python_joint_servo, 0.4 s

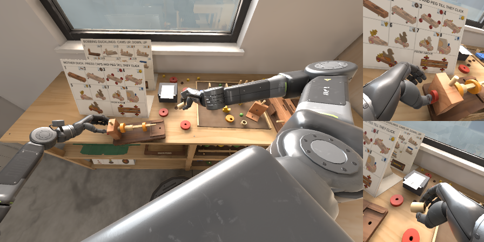R joints 81 72 -104 134 21 -58 111, 422 -235 134, 23 31 -92, 94 -33 12, 24, tips 15 27 124, 21 66 126, 4 65 125, -12 60 122, -27 62 109. L joints 43 44 -53 78 107 -44 -1, 522 152 66, -23 -71 -67, -95 30 0, 40, tips 15 -19 124, 21 -75 125, 4 -75 125, -12 -75 122, -27 -77 110. Torso joints 324. Base. Head -27 55. Camera 65 -33 603, 49 -26 -83, -46 -89 1
right.servo_j([1.413, 1.260, -1.814, 2.330, 0.367, -1.015, 1.937])
right.gripper.move(0.024)
right.move_thumb(0.015, 0.027, 0.124)
right.move_index(0.021, 0.066, 0.126)
right.move_middle(0.004, 0.065, 0.125)
right.move_ring(-0.012, 0.060, 0.122)
right.move_little(-0.027, 0.062, 0.109)
left.servo_j([0.754, 0.771, -0.917, 1.362, 1.876, -0.761, -0.010])
left.gripper.move(0.040)
left.move_thumb(0.015, -0.019, 0.124)
left.move_index(0.021, -0.075, 0.125)
left.move_middle(0.004, -0.075, 0.125)
left.move_ring(-0.012, -0.075, 0.122)
left.move_little(-0.027, -0.077, 0.110)
torso.move(0.324)
base.move(0.000, 0.000, 0.000)
head.move(-0.475, 0.968)

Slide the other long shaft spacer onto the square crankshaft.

right.servo_j([1.145, 1.081, -1.836, 2.294, -0.111, -0.983, 2.457])
right.gripper.move(0.008)
right.move_thumb(0.015, 0.035, 0.123)
right.move_index(0.021, 0.062, 0.125)
right.move_middle(0.004, 0.063, 0.125)
left.servo_j([0.754, 0.773, -0.918, 1.366, 1.873, -0.757, -0.004])
left.move_thumb(0.017, -0.019, 0.125)
left.move_index(0.022, -0.074, 0.125)
left.move_ring(-0.012, -0.076, 0.122)
base.move(0.000, 0.000, -0.001)
head.move(-0.476, 0.967)
